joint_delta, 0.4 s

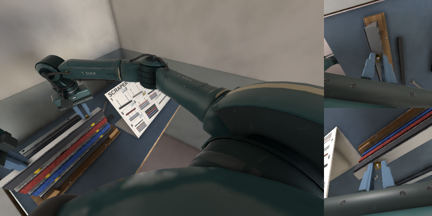R joints 84 8 -82 61 -99 93 -127, 559 -29 229, 1 0 -100, 1 100 0, 15. L joints 79 42 -79 97 -97 94 137, 482 187 223, 0 -1 -100, 99 -12 0, 14. Torso joints 436. Base. Camera 90 -54 606, 53 -46 -71, -66 -75 0

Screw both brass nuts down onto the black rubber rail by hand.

R500500500500500500500495 L500501500501500500499497 B500500500
